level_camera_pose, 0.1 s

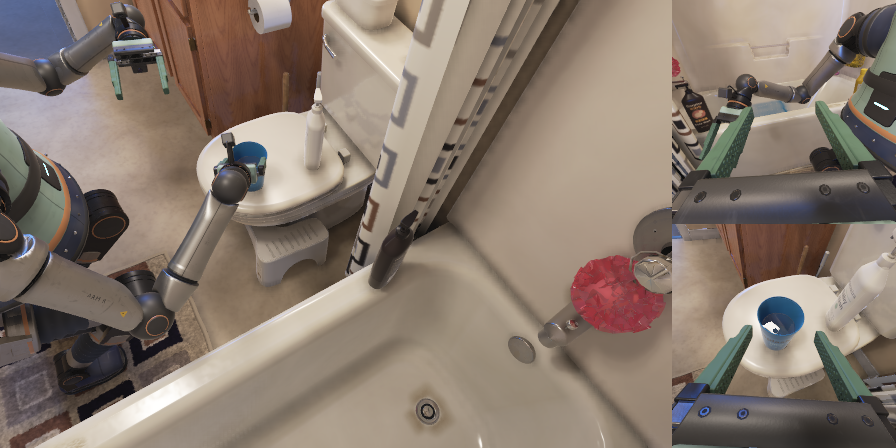R -135 797 683, -1 59 81, 99 -8 7, 80. L -338 620 706, 34 7 -94, -94 -2 -35, 80. Camera 998, 10 84 54, 99 -12 0
R466699421499559581599492507080 L416655426534507406406498465080

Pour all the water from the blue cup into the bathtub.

R460704427495562579598489514080
